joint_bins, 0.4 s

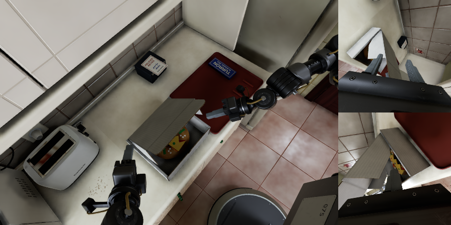R joints 93 62 -93 135 -33 -27 18, 530 -187 144, 66 57 -49, -36 -33 -87, 0. L joints 125 41 -95 107 -53 6 27, 601 135 333, 56 -54 -63, 36 -52 77, 64. Torso joints 698. Base. Camera 399 145 908, 32 -29 -90, -79 -61 -8

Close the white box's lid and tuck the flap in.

120 118 127 121 133 121 123 0 136 88 137 98 104 143 192 148 128 128 128 128
